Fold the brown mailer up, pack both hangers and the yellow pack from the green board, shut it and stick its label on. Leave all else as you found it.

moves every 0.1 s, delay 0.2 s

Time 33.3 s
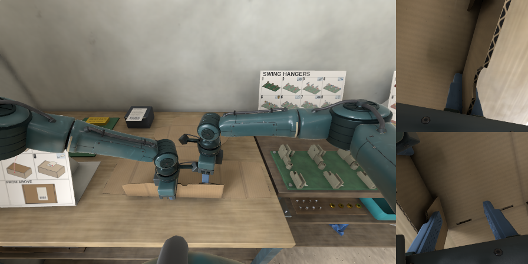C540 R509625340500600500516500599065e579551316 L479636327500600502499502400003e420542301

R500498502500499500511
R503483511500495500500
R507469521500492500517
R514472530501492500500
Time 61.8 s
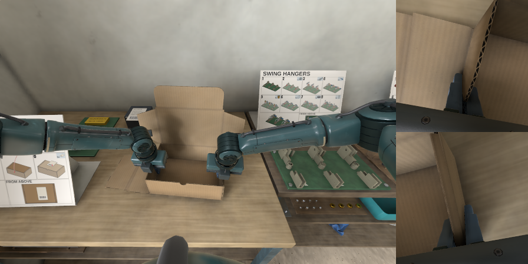C540 R523631344503596529600500491010e589549313 L460635352504597522599499490003e410545297

hold
hold
hold
R501507502
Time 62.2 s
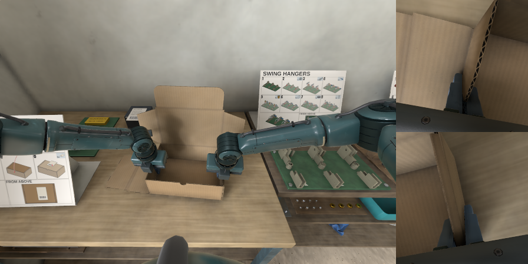C540 R523631344503596529600499491010e589549313 L460635352503597522599499490003e410545297

R501515502
R501521502
R501526501
R501524501
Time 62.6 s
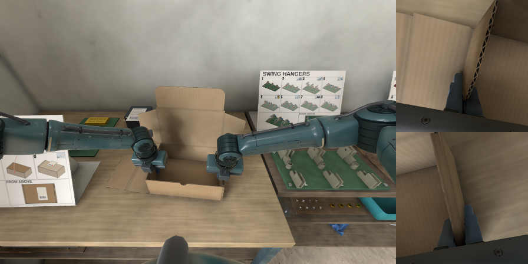C539 R523632345503595530600500491010e589550313 L460636353502597522600500490003e410545298

R501520501498500501500
R503519500498500497500
R506519500498501494507
R508519500498501491500e486504505
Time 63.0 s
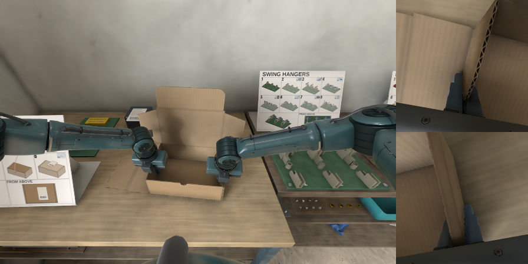C539 R523635345504595530600499491010e588552314 L460636353502597523600500490003e410545298

R509518500499501489514
R507517502500500492500
hold
R504517502
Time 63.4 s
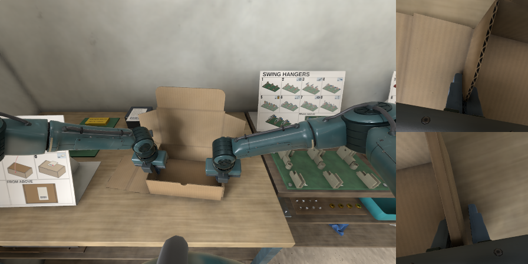C539 R525636345512595527599490491026e585551315 L460636353502597523600500490003e410545298

hold
hold
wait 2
R498507503503501502495
R494499504503501506487
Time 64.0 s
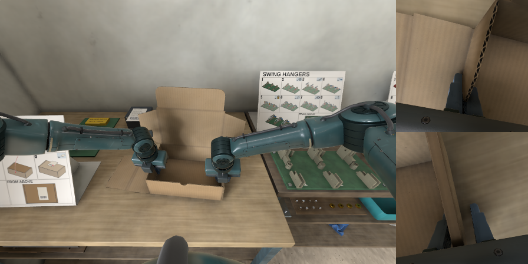C539 R525636345514596526599488491028e584551316 L460636353502597523600500490003e410545298

R494497504503501506500 L497510499
R497498503503500504491 L497509499
R499499501502500504500
R502500501501500503500 L499509498
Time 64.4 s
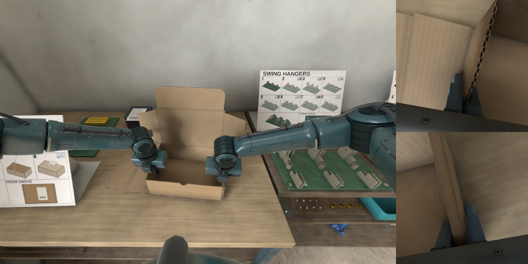C540 R524635345507596528599496490012e587551314 L460636352502597523600500490003e410545297

R511500499 L508509497
R521499498 L518509495e513503506
R528499497 L524508494e518502508
R529499498e524494487 L526508494
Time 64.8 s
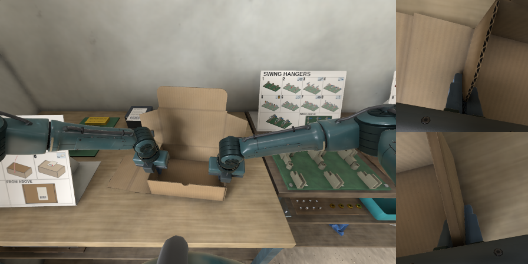C540 R526635344504596529600499490010e591551312 L463636352503597523599500490003e411545298

R528499498e522493487 L525508495
R527499497 L524508494
R527500497 L525508494
R528500497 L526509494
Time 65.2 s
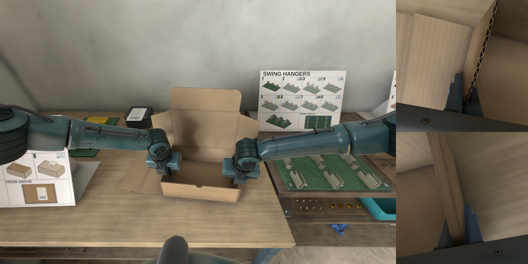C540 R536635343504596529600499491010e599549307 L472636350502597523600500490003e418544301

R528499497 L526509494
R526499497 L524509494
R517500499 L514510495
L504511497
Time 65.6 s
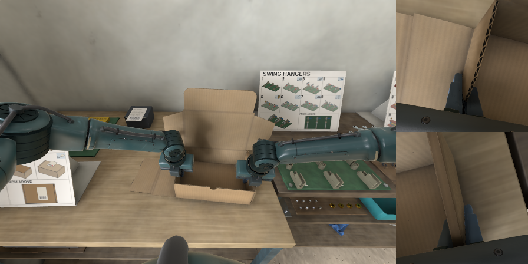C540 R549635341504596529600499491010e608548301 L485636349502597523600500490003e426546303

R501499501
hold
R501500501
hold
R501499501500501501509
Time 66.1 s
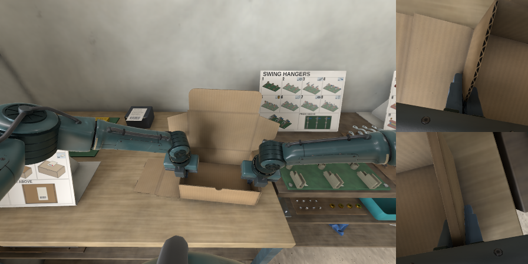C540 R551635340504596529600499491010e611548298 L488636348503597523600500490003e429547304

R501493501498500501500
R500487501496500502516
R499485501495500501500
R499484501494500500507e499489502
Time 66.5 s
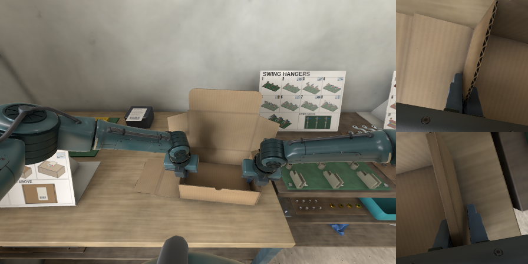C540 R552633341503596527600500491023e612548298 L487636349502597523600500490003e429547304

R499474501491500498500e495483505 Le501505500
R498465500487500495500
R494468500487501491500
R490479501488501488500
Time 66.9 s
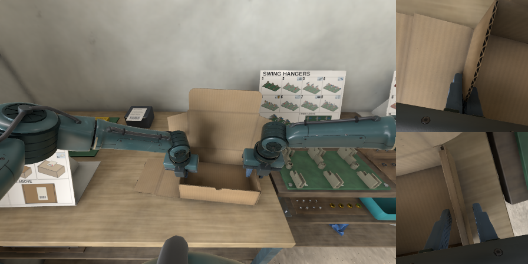C540 R551623341504599516599497490034e612543298 L487636348502597523600500490003e429547304

R487492503490501486500
R486501505492501486500
R490510503495501491500
R496515502498500496500
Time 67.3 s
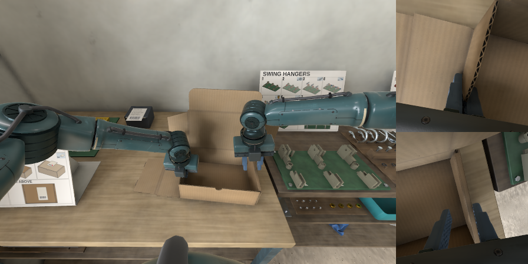C540 R548615341519598502598481490034e601537307 L487636348502597523600500490003e429547304

R500517501
R500517501
R501517501
hold
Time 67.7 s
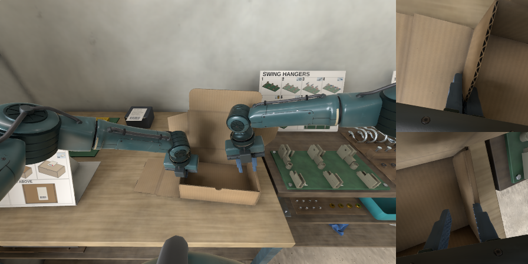C539 R545618342529596498595471490036e593539312 L487636349502597523600500490003e429547304

hold
R499497501500497505500e507495496 L499508498499500500510
R497481501500493507506 L499504498499500500515
R493480502500489508500 L499500498
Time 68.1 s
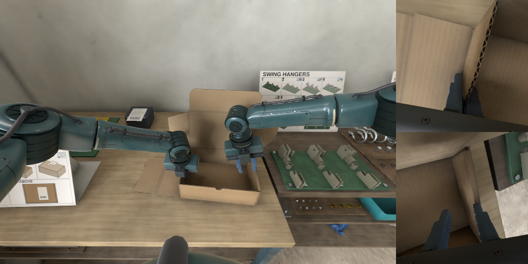C539 R545619342530595497595470491035e592539313 L488636349502597523600500490003e429547304

R489489501500485509510 L500493498499500500517
R488498501500483510500e505500497 L500478500498500500500e498485500
R488500501501482510506 L499465501495500500520e496479499
R488500501501482510500 L498460500494500501500e497479499
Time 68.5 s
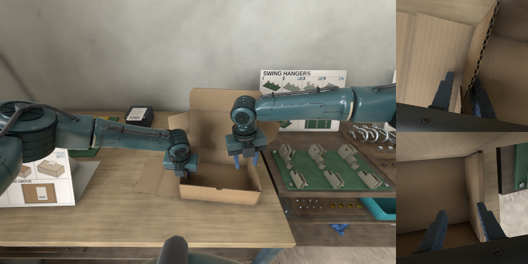C540 R541612341519598501598481508047e596536309 L487633347502598522600500490031e428546303

R488500501500483509505 L495462500493500501520e496481498
R488500500500483509500 L486472501493500501500
R488501499500483509505 L473484503493500501520
R490504500500482508500 L463493504493500501500
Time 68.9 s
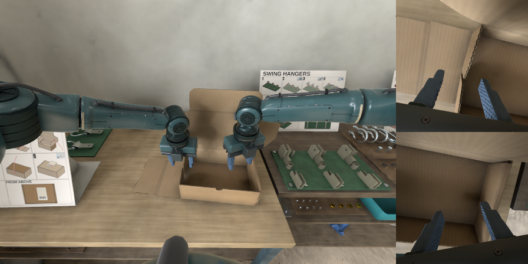C540 R536612342505600504594494534058e599537308 L486617348501599513600500490060e427537303

R492507501501482506505 L459500503492500501520
R495511501501482504500 L462508503494500500500
R497515500502481502504 L467515503496500499520
R498516501502481502500 L472521503498500499500e485510494
